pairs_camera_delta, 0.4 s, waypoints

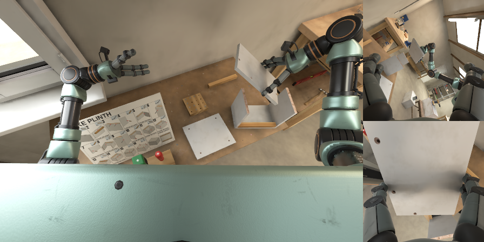R 329 -170 603, -55 32 77, 25 -82 52, 126, tips 0 -81 142, 12 81 142, -12 81 142. L -137 -205 523, 97 -25 -2, 0 7 -100, 126, tips 0 90 136, 12 -88 137, -12 -88 137. Base. Camera 820, 0 -42 -91

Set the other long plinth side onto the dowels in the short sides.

R: position x=+70 y=+47 z=+37 rotation rx=+1.4 ry=+9.8 rz=-12.2 thumb thumb_x=+0 thumb_y=+38 thumb_z=+9 index index_x=+0 index_y=-31 index_z=+9 middle middle_x=+0 middle_y=-31 middle_z=+9 | L: position x=+0 y=+0 z=+0 rotation rx=+0.2 ry=-0.2 rz=+0.2 index index_x=+0 index_y=-1 index_z=+0 middle middle_x=+0 middle_y=-1 middle_z=+0 | base forward=+0 left=+0 turn_left=+0.0
